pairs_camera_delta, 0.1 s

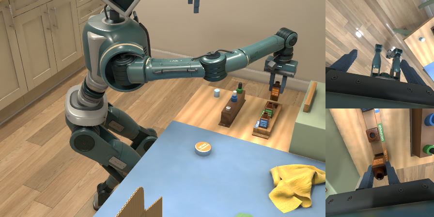R 436 -76 1539, -1 84 55, -89 -25 37, 30. L 133 -449 1753, 0 84 55, 15 54 -83, 110. Base. Camera 1687, 0 -84 -55

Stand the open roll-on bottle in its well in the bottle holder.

R: position x=+4 y=+15 z=+11 rotation rx=-0.1 ry=-0.1 rz=-0.6 grip=-30 | L: position x=+0 y=+0 z=+0 | base forward=+0 left=+0 turn_left=+0.0
